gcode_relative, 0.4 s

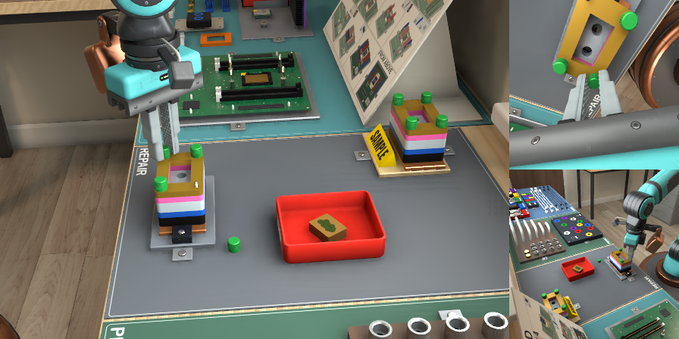R 479 290 82, 0 -1 -100, -44 -90 0, 14. Camera 851 -328 506, -31 78 -55, 94 35 -3

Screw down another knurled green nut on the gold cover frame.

G91 G1 X-0.1 Y-0.3 Z0.0 A0.1 B-0.1 C-47.1 S0.4
